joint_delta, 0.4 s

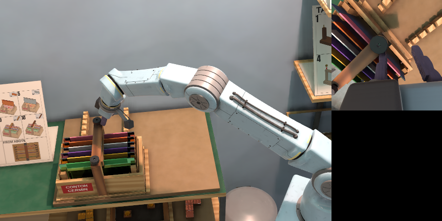R joints -5 57 -11 57 -1 51 -21, 805 10 196, 38 1 -92, 2 -100 0, 44. Torso joints 589. Base. Camera 40 873 1218, 39 -64 -66, -88 -47 -7

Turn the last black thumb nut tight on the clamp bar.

R490555490380477576505500 B500500500
